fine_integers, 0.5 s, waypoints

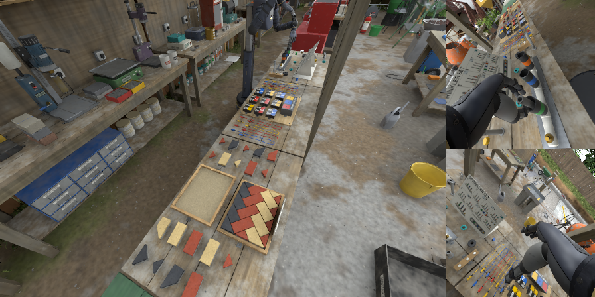R 370 -480 540, 0 0 -100, 97 26 0, 96, tips 15 -12 123, 21 106 124, 4 106 125, -13 107 122, -28 104 102. L 352 109 182, -2 -3 -100, -20 98 -3, 27, tips 15 -26 124, 24 -68 125, 6 -68 125, -10 -41 65, -22 -40 58. Base. Camera 700 -2431 959, -33 61 -72, 91 42 -5
36965,-48007,53958,-19108,-24936,-55,9600,1498,-1207,12306,2110,10567,12423,396,10635,12531,-1254,10673,12161,-2815,10439,10221,35241,10877,18227,3086,-31038,433,2675,1478,-2617,12412,2397,-6775,12531,630,-6810,12501,-1025,-4122,6452,-2192,-3969,5793,0,0,0

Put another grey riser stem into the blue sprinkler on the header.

36971,-48010,53955,-19097,-24959,-79,9600,1492,-1201,12307,2112,10562,12425,393,10631,12533,-1256,10666,12164,-2816,10434,10224,38194,11418,22634,3754,-30999,436,3772,1478,-2017,12412,2397,-7275,12531,630,-7310,12501,-1021,-3995,6612,-2144,-3866,5953,0,0,0
